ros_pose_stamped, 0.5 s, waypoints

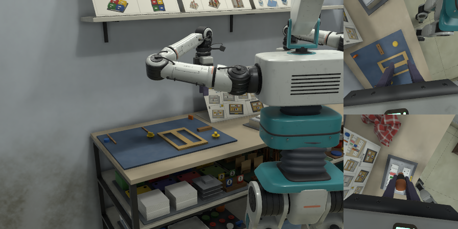R 574 -147 239, 0 0 -100, -74 -67 0, 29. L 330 330 257, 0 0 -100, -99 -17 0, 46. Base. Camera -1156 515 634, 95 -2 -31, -3 -100 -4
right_pose: {position: {x: 0.5743, y: -0.1468, z: 0.2389}, orientation: {x: -0.914, y: 0.406, z: -0.002, w: 0.000}}
right_gripper: {position: 0.0287}
left_pose: {position: {x: 0.3300, y: 0.3300, z: 0.2566}, orientation: {x: -0.766, y: 0.643, z: 0.000, w: 0.001}}
left_gripper: {position: 0.0463}
base: {forward: 0.0000, left: 0.0000, turn_left: 0.000}

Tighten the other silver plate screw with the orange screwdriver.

right_pose: {position: {x: 0.5519, y: -0.1123, z: 0.2384}, orientation: {x: -0.998, y: -0.064, z: -0.002, w: 0.001}}
right_gripper: {position: 0.0198}
left_pose: {position: {x: 0.3300, y: 0.3299, z: 0.2566}, orientation: {x: -0.766, y: 0.643, z: 0.000, w: 0.001}}
